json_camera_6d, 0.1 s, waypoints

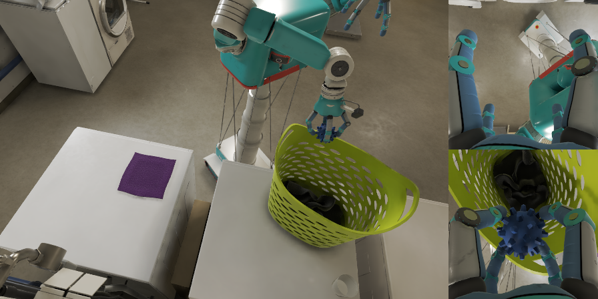R 311 -52 797, 10 79 61, -97 -7 25, 56, tips 0 -35 123, 34 0 122, 0 34 122, -34 0 122. L 423 -393 792, -6 58 81, -83 42 -36, 126, tips 0 73 123, 73 0 123, 0 -73 123, -73 0 123. Camera 1877, 6 -57 -82
{"right": {"position": [0.311, -0.052, 0.797], "rotation": [-0.241, 0.612, -0.753, -0.966, -0.073, 0.250], "gripper": 0.056, "thumb": [0.000, -0.035, 0.123], "index": [0.034, 0.000, 0.122], "middle": [0.000, 0.034, 0.122], "ring": [-0.034, 0.000, 0.122]}, "left": {"position": [0.423, -0.393, 0.792], "rotation": [0.551, 0.696, -0.460, -0.832, 0.420, -0.362], "gripper": 0.126, "thumb": [0.000, 0.073, 0.123], "index": [0.073, 0.000, 0.123], "middle": [0.000, -0.073, 0.123], "ring": [-0.073, 0.000, 0.123]}}

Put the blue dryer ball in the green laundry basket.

{"right": {"position": [0.334, 0.011, 0.843], "rotation": [-0.237, 0.632, -0.738, -0.972, -0.146, 0.186], "gripper": 0.041, "thumb": [0.000, -0.019, 0.118], "index": [0.014, -0.006, 0.115], "middle": [-0.002, 0.015, 0.116], "ring": [-0.013, -0.006, 0.115]}, "left": {"position": [0.424, -0.392, 0.792], "rotation": [0.551, 0.703, -0.450, -0.832, 0.422, -0.360], "gripper": 0.126, "thumb": [0.000, 0.073, 0.123], "index": [0.073, 0.000, 0.123], "middle": [0.000, -0.073, 0.123], "ring": [-0.073, 0.000, 0.123]}}
